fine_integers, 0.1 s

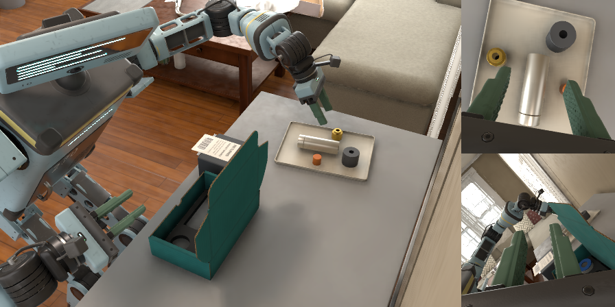R 504 -239 310, 29 95 9, 85 -22 -48, 26. L 649 411 132, 49 7 -87, 13 -99 0, 58. Base. Camera 957 -694 949, -37 67 -65, 88 47 -2
50418,-23896,30957,-14672,-5914,-10893,2573,64884,41067,13162,-29980,-1947,-7895,5807,0,0,0

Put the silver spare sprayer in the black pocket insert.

50422,-23895,30953,-14673,-5914,-10892,2573,64964,41004,12162,-29972,-1959,-7898,5807,-5,20,0
